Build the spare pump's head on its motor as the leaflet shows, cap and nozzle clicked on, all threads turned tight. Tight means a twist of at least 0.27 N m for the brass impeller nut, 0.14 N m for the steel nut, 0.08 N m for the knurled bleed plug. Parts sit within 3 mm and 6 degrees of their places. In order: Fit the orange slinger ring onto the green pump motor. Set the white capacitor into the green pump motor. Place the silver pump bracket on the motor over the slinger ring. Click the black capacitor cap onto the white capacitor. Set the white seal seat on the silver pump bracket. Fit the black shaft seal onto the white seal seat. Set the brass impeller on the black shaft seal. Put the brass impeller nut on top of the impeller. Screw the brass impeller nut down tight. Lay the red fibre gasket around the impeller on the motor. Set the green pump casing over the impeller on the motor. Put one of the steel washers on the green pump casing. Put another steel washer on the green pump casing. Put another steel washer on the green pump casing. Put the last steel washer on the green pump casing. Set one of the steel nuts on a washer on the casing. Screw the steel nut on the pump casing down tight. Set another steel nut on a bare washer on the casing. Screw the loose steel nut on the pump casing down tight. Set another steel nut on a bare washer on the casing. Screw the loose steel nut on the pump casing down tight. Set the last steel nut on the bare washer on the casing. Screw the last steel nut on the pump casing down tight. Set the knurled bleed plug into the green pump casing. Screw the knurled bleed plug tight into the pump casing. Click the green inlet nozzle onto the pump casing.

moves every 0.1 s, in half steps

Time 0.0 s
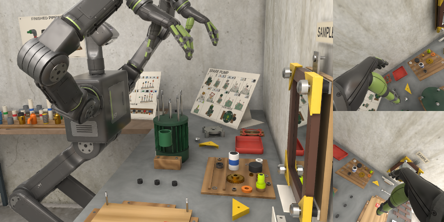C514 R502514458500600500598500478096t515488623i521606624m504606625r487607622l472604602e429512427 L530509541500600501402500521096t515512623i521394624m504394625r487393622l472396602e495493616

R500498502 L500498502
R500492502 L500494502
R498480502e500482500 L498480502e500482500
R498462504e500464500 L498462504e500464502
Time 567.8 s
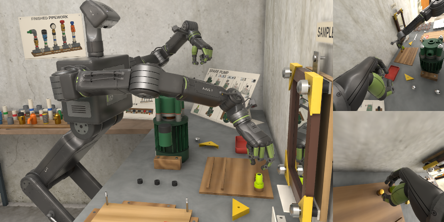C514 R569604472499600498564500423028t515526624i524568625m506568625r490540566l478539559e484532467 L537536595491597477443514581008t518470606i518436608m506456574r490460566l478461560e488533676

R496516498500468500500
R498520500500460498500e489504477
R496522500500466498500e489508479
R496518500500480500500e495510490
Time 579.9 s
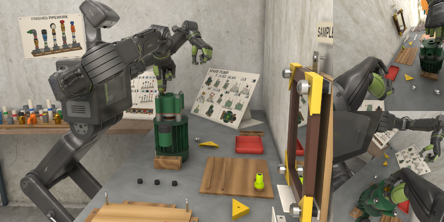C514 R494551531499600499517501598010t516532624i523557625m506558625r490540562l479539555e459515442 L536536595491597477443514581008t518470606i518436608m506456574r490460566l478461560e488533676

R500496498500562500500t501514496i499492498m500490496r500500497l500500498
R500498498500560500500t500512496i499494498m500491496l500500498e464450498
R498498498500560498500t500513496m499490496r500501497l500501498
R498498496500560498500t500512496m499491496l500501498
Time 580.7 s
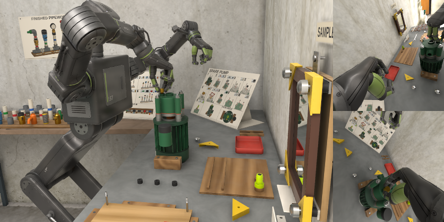C514 R494550531499600499593501537010t516532624i524557625m506558626r490541557l478541551e449492449 L536536595491597477443514581008t518470606i518436608m506456574r490460566l478461560e488533676

R498498496500610500500t501517495r500502499l500501499
R498498496500616500500t500515495i498492497m500490495e509414624
R498498496500620502500t500512496i498493497m500491496
R498498496500620500500t500513496e513450631
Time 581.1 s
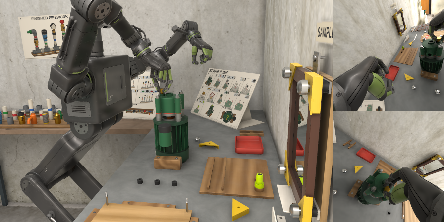C514 R494550531499600500589500455010t516532624i524557625m506558626r490543556l478542551e451474473 L536536595491597477443514581008t518470606i518436608m506456574r490460566l478461560e488533676

R498498496500618500500t500515495i498491497m500490496
R496498496500584500500t500518494i498491497m500489495
R496498496500538500500
hold
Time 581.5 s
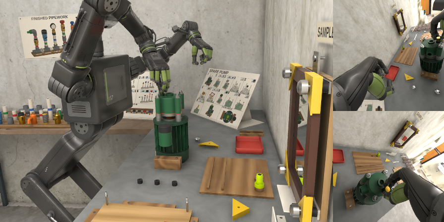C514 R494550531500600499548499412010t516532624i524557625m506558626r490543556l478542551e453470490 L537537595491597477443514581008t518470606i518436608m506456574r490460566l478461560e488533676

hold
R496498498500548500500
R496498498500590502500t500514495i498493497m500492496e554530535
R496498498500568502500t500505499i499498499m500498499e559538509
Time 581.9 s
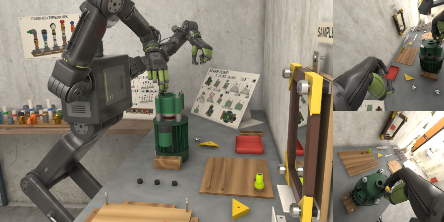C514 R494550531500600499516499401010t516532624i524557625m506558626r490543556l478542551e458473494 L536536595491597477443514581008t518470606i518436608m506456574r490460566l478461560e488533676

Rt500499500i500501500m500501500e536526490
Rt500497500i500503500m500503500
Rt500495500i500505500m500505500
R498498500500500500500t499495500i500508500m500508500r500498504l500498504
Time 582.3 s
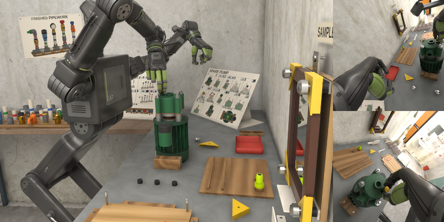C514 R494550530499600499506499400016t516529624i524559625m506560626r490543556l478542551e462476493 L536536595491597477443514581008t518470606i518436608m506456574r490460566l478461560e488533676

Rm500506499r500499504l500499503
Rt499501500i500504500m500503499r500498507l501498506
Rl501499502
Rr500500504l500500502
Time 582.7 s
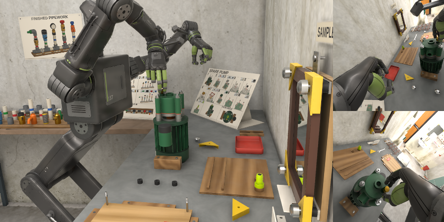C514 R494550531499600499506499400025t515526624i524566625m506566625r490541561l478540555e462476493 L536536595491597477443514581008t518470606i518436608m506456574r490460566l478461560e488533676

R498500498r500500502l500500502
Rr500500502
hold
Rr500500502l500500502
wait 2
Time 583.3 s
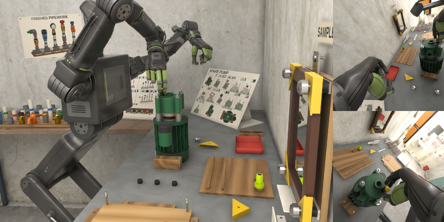C514 R494550531499600499506499400024t515528624i524566625m506566625r490541566l478540558e462476493 L536536595491597477443514581008t518470606i518436608m506456574r490460566l478461560e488533676

R500500498500452500500l501499501e477486487
R500500498500402500500
R496498496500382498500
R498498496502382498500
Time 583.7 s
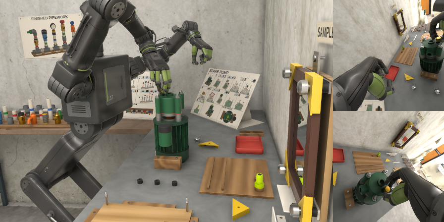C514 R494550531499600499559500419024t515528624i524566625m506566625r490541566l479539560e458475483 L536536595491597477443514581008t518470606i518436608m506456574r490460566l478461560e488533676

R500498498502380500500
R500498500500380500500
R500498500500382500500
R498498500500386500500e482584393
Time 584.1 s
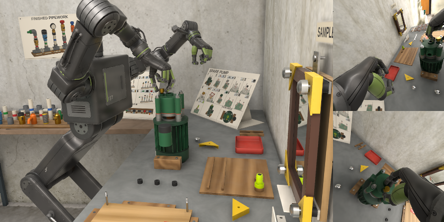C514 R494550531499600499599501484024t515528624i524566625m506566625r490541566l479539560e455488458 L536536595491597477443514581008t518470606i518436608m506456574r490460566l478461560e488533676

R498500498500392498500
R498500498500400498500
R500498498500410500500
R500498498502424500500
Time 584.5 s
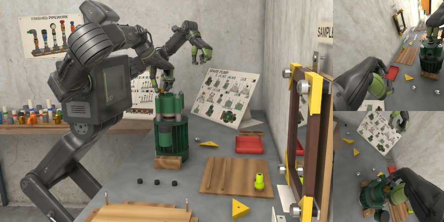C514 R494551531499600499577501564024t515528624i524566625m506566625r490541566l479539560e453506442 L536536595491597477443514581008t518470606i518436608m506456574r490460566l478461560e488533676

R498500498500436500500e511546485
R498500498500440500500
R498498498500440500500
R498498498500440500500
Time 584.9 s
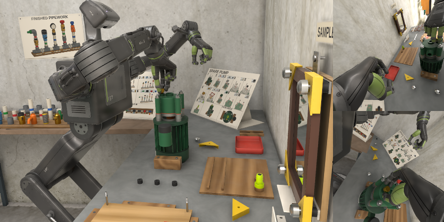C514 R494551531499600499540501592024t515528624i524566625m506566625r490541566l479539560e457516440 L536536595491597477443514581008t518470606i518436608m506456574r490460566l478461560e488533676

R498498498500440500500
R498500498500440500500e535530518
R498500498500428498500
R498498498500404498500
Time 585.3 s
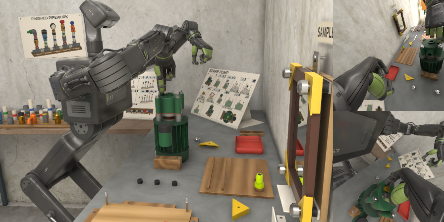C514 R494551531499600499493501600024t515528624i524566625m506566625r490541566l479539560e465523444 L536536595491597477443514581008t518470606i518436608m506456574r490460566l478461560e488533676

R498500500500386500500e572528568
R498500500500382500500e571506584
R496498498498380498500t500505500i500496500m500496500e561494587
R496498498498378498500e553484591
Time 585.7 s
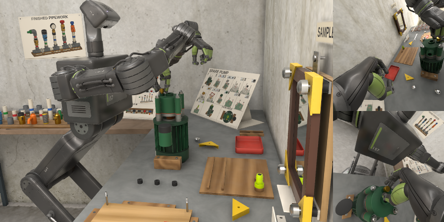C514 R494551531499600500427500568023t515528624i524566625m506566625r490541566l479539560e479526460 L537537595491597477443514581008t518470606i518436608m506456574r490460566l478461560e488533676

R496498498500402500500t500505500i500496500m500496500
R498498498498450500500t500499500i500496500m500495500
R498500496498508498500i500496500
R496500498498568498500i500495500m500495500e473494449
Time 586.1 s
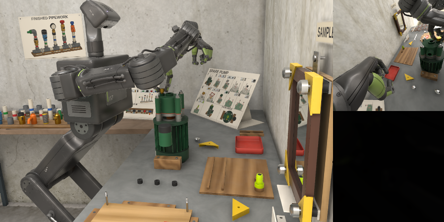C514 R494551531499600499403499524015t515530625i524560625m506560625r490541566l479539560e484526469 L537537595491597477443514581008t518470606i518436608m506456574r490460566l478461560e488533676

R496500496500606498500i499495500m500499500
R498498498500618500500t500505499i499499499m500499499e437486409
R500498498500622500500t501512496i499497498m500495497r500500498l500501498
R502498500500624500500t502519494i498494497m499491496r500500497l501500497e420464422
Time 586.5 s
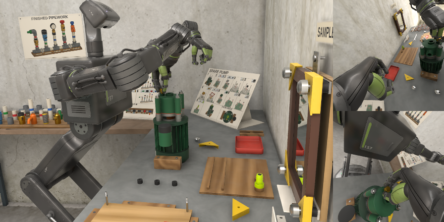C514 R493551531499600498452501588012t515532624i524558625m507561625r490541566l479539559e472523451 L536536595491597477443514581008t518470606i518436608m506456574r490460566l478461560e488533676

R500496500502612498500t502519494i498491497m499489495
R500496500502586498500t501517495r500500497l501500497
R500496500502570498500r500500497
R502496500502562500500t500514495i499493497m500491496l500500497
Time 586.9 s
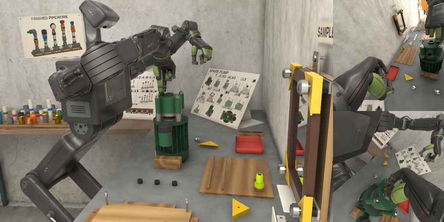C514 R493551531499600499518502598010t516533624i523557625m506559625r490540562l479539556e459515442 L536536595491597477443514581008t518470606i518436608m506456574r490460566l478461560e488533676

R502498498502560500500t500516494i499492497m500491496r500500497l500500498e462454492
R502496498500560498500t500517494m500490496l500500498
R500496498500560498500r500500497l500501498
R500496498500560500500
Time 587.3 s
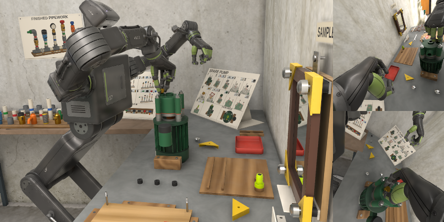C514 R494551531499600499554501584010t516533624i524557625m507560625r490540560l479539553e451505441 L536536595491597477443514581008t518470606i518436608m506456574r490460566l478461560e488533676

R500498496500568500500t499512496i499495498m499493496r500501498l500501498
R500498496500580500500i499496498l500501499
R500498496500590500500t499513496i498495498m499492496r499501499e489418559
R500498496500598500500r499501499l500501499
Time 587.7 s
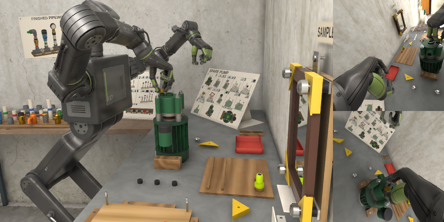C514 R494551531499600499593501537011t516533624i524557625m506560625r490541557l479541551e448491449 L536536595491597477443514581008t518470606i518436608m506456574r490460566l478461560e488533676

R500496496500606500500i498494498e504412602
R500496494500612500500t500515495i499492497m499490496r500501499
R500498494500616500500t500517494r500501499e509430630
R500498494500620502500
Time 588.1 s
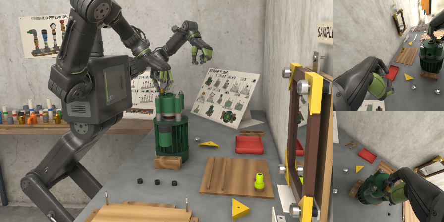C514 R494550531500600500591500458010t516533624i524557625m506559625r490542556l478541551e450474473 L536536595491597477443514581008t518470606i518436608m506456574r490460566l478461560e488533676

R498498494500622502500t500518494i498492497m500490496r500501499
R498498494498590500500
R498496494498542500500
hold
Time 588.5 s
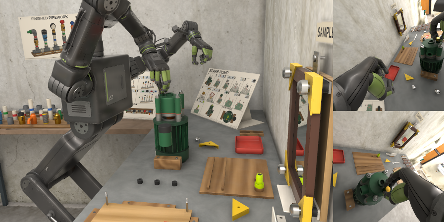C514 R494550531500600498548498412010t516532624i524556624m506559625r490543556l478541551e453470490 L537537595491597477443514581008t518470606i518436608m506456574r490460566l478461560e488533676

hold
R496498496502508502500e499498512
R496498496502550502500e516506531
R496498496502586502500t499515495i499495498m500493497e554532527
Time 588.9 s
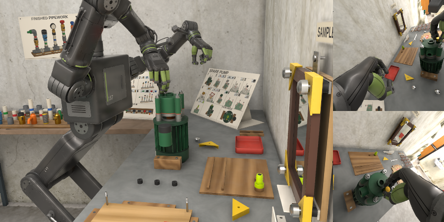C514 R494550531501600499534499406010t516532624i524556624m506558625r490543556l478541551e453470493 L536536595491597477443514581008t518470606i518436608m506456574r490460566l478461560e488533676

R496498496500566502500t500505499i500498500m500498499e558538507
Rt500499500i500501500m500501500
Rt500497500i500503500m500503500e514510495
R496498498502500502500t500496500i500506500m500505500
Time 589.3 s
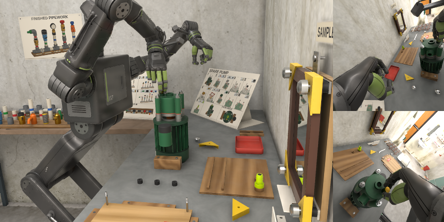C514 R494550530500600499506499400015t516529625i524557625m506560625r490543556l478541551e461475493 L537536595491597477443514581008t518470606i518436608m506456574r490460566l478461560e488533676

hold
hold
Rt500500499i500503500m500503500r500498502l500499501
Rt500501500r500499504l500498505
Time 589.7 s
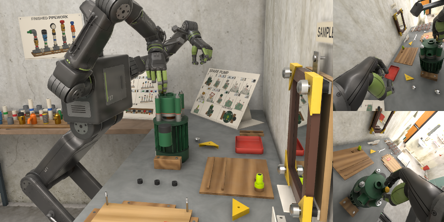C514 R494550530499600499506499400022t516527624i524562625m507564626r490543556l478541551e462476493 L536536595491597477443514581008t518470606i518436608m506456574r490460566l478461560e488533676

Ri500503501r500497505l500499504
R498498500t499501500r500499506l501499506
hold
Rr500500504l501499504
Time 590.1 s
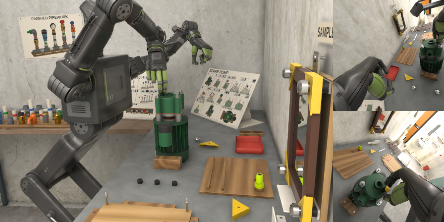C514 R494550531499600499506500400023t515528624i524565626m507566626r490540563l479539557e462476493 L536536595491597477443514581008t518470606i518436608m506456574r490460566l478461560e488533676

R498500498l500500502
Rr500500502l500500502
R498500498500474500500
R498498498500428500500r500500501
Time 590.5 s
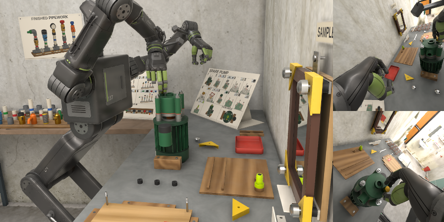C514 R494550531499600499508499400023t515528624i524565626m507566626r490540565l478539559e461476492 L536536595491597477443514581008t518470606i518436608m506456574r490460566l478461560e488533676

R498498498500394500500
R498498498500382498500e483516413
R498498498500380498500
R498498500500380500500e484548385
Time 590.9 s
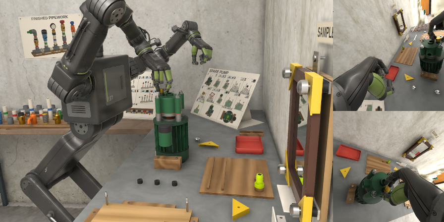C514 R494550531500600499582500443023t515528624i524565626m507566626r490540566l479539560e458479474 L536536595491597477443514581008t518470606i518436608m506456574r490460566l478461560e488533676

R500500500500380500500
R500500498500384500500e482580385
R498498498500388500500
R498498498500396500500
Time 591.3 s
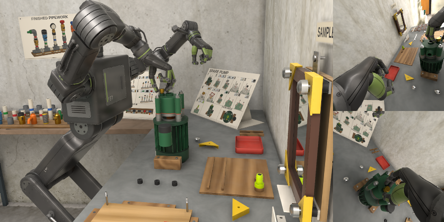C514 R494551531499600499599501515023t515528624i524565626m507566626r490540566l479539560e454496450 L536536595491597477443514581008t518470606i518436608m506456574r490460566l478461560e488533676

R500500498502404500500
R500500500502416500500e502566462
R500498498500430500500
R498498498500438500500
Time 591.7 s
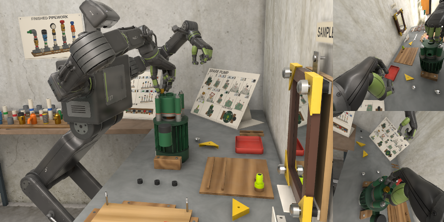C514 R494551531499600499564501577023t515528624i524565626m507566626r490540566l479539560e455510441 L536536595491597477443514581008t518470606i518436608m506456574r490460566l478461560e488533676

R498500498500440500500
R498500498500440498500
R498498498500440498500
R496498498500440500500
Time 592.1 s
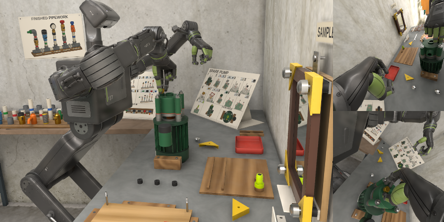C514 R494551531500600499524501597023t515528624i524565626m507566626r490540566l479539560e460519441 L536536595491597477443514581008t518470606i518436608m506456574r490460566l478461560e488533676

R498500498500436500500e537528524
R498500498500416500500
R498498498498394500500
R498498500500382500500e574524578
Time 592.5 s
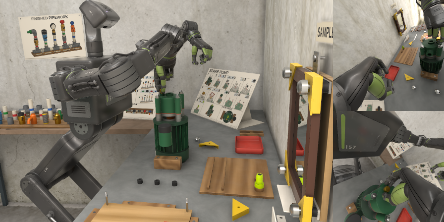C514 R494551531499600499463501593023t515528624i524565626m507566626r490540566l479539560e471527450 L536536595491597477443514581008t518470606i518436608m506456574r490460566l478461560e488533676

R498500500500380498500t500504500i500494500m500495500
R496500498500378498500m500494500e559496591
R496498498498384498500t500504501i500494500e547488588
R496496498498424500500t500499500i500493499m500494499
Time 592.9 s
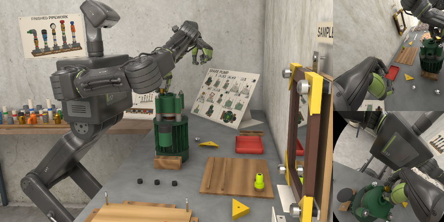C514 R494551531500600500405500531015t515531625i524560626m507561626r490540566l479539560e484527468 L537537595491597477443514581008t518470606i518436608m506456574r490460566l478461560e488533676

R498498498498476500500i500493500m500494500
R498500496498540498500i499498499e484490471
R498500496498592498500t500504499i499497499m500499499
R500500496500616498500t501512497i498494497m499496497r500500499l500500498
